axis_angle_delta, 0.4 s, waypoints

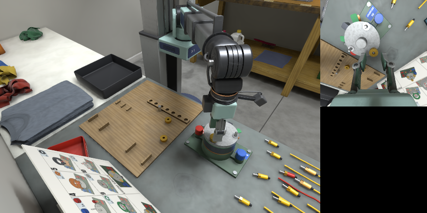R 619 -620 144, 0 0 -100, 67 -74 0, 40. Camera 762 -976 581, -53 51 -68, 73 68 -6

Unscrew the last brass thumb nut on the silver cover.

position: 0.0 0.0 -2.4; rotation: -0.08 0.75 0.66 0.6
